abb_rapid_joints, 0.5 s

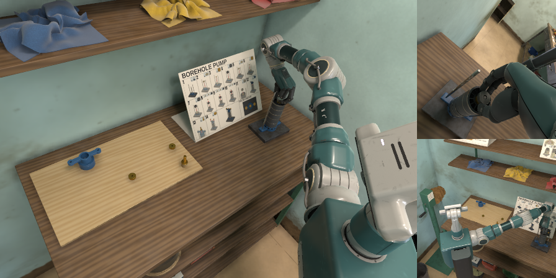R joints 0 107 -46 44 -59 109 -24, 125 -730 189, 0 0 -100, -81 59 0, 23, tips 12 28 124, 24 65 125, 6 66 125, -10 40 62, -22 40 56. Torso joints 767. Base. Camera 340 260 886, 4 -69 -72, -98 -18 12
MoveAbsJ [0.3,107.4,-46.1,43.5,-58.5,108.8,-24.5], vmax, fine, tool0;
g_MoveTo 22.6;
Set_thumb [12.2,28.0,124.2];
Set_index [23.6,65.5,124.7];
Set_middle [6.0,65.6,124.9];
Set_ring [-9.7,39.9,61.9];
Set_little [-21.5,39.6,55.6];
Set_torso [766.8];
Set_base [0.0,0.0,0.0];

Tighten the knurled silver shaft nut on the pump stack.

MoveAbsJ [7.3,118.1,-56.4,67.7,-68.2,90.3,-42.5], vmax, fine, tool0;
g_MoveTo 19.7;
Set_thumb [12.6,29.8,123.9];
Set_index [23.6,63.5,124.7];
Set_middle [6.6,65.2,124.8];
Set_ring [-9.8,40.0,61.3];
Set_little [-21.2,39.6,55.6];
